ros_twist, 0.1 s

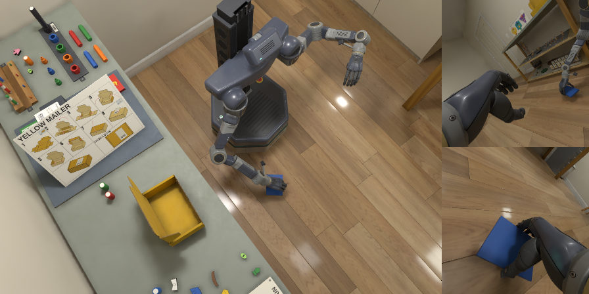R 445 -241 75, 1 1 -100, 76 65 1, 96, tips 14 -14 122, 21 104 125, 4 106 124, -12 103 122, -28 99 105. L 403 321 608, 25 -52 -82, -34 74 -57, 49, tips 14 -15 124, 21 -79 125, 4 -79 125, -13 -79 122, -27 -82 110. Base. Camera 680 -813 2372, -27 21 -94, 72 69 -5

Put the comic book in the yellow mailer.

right_twist: {linear: {x: 0.000, y: 0.005, z: 0.005}, angular: {x: 0.00, y: 0.00, z: 0.00}}
right_gripper: {position: 0.088}
right_thumb: {thumb_x: 0.000, thumb_y: 0.000, thumb_z: 0.000}
right_index: {index_x: 0.000, index_y: 0.000, index_z: 0.000}
right_middle: {middle_x: 0.000, middle_y: 0.000, middle_z: 0.000}
right_ring: {ring_x: 0.000, ring_y: 0.000, ring_z: 0.000}
right_little: {little_x: 0.000, little_y: 0.000, little_z: 0.000}
left_twist: {linear: {x: 0.000, y: 0.000, z: 0.000}, angular: {x: 0.00, y: 0.00, z: 0.00}}
left_gripper: {position: 0.050}
left_thumb: {thumb_x: 0.000, thumb_y: 0.000, thumb_z: 0.000}
left_index: {index_x: 0.000, index_y: 0.000, index_z: 0.000}
left_middle: {middle_x: 0.000, middle_y: 0.000, middle_z: 0.000}
left_ring: {ring_x: 0.000, ring_y: 0.000, ring_z: 0.000}
left_little: {little_x: 0.000, little_y: 0.000, little_z: 0.000}
cmd_vel: {linear: {x: 0.000, y: 0.000}, angular: {z: 0.00}}
